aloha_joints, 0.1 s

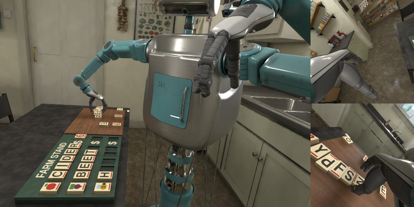R joints 71 93 -118 69 -65 79 -4, 106 -640 811, 0 1 -100, -85 53 1, 60, tips 16 9 125, 21 84 125, 4 85 126. L joints 67 73 -17 131 83 -106 46, 387 339 1183, 0 0 -100, -100 0 0, 96, tips 15 12 123, 21 -106 124, 4 -106 125. Torso joints 320. Base. Camera 709 509 1234, -68 -69 -27, -73 68 9
[1.171, 1.269, -0.293, 2.279, 1.442, -1.848, 0.795, 1.00, 0.015, 0.012, 0.123, 0.021, -0.106, 0.124, 0.004, -0.106, 0.125, 1.237, 1.627, -2.061, 1.198, -1.138, 1.384, -0.071, 0.62, 0.016, 0.009, 0.125, 0.021, 0.084, 0.125, 0.004, 0.085, 0.126, 0.320, 0.000, 0.000, 0.000]

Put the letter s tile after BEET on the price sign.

[1.170, 1.270, -0.293, 2.279, 1.442, -1.848, 0.795, 1.00, 0.015, 0.012, 0.123, 0.021, -0.106, 0.124, 0.004, -0.106, 0.125, 1.190, 1.583, -2.110, 1.085, -1.060, 1.340, -0.182, 0.63, 0.016, 0.009, 0.124, 0.021, 0.084, 0.125, 0.004, 0.085, 0.126, 0.320, 0.000, 0.000, 0.000]
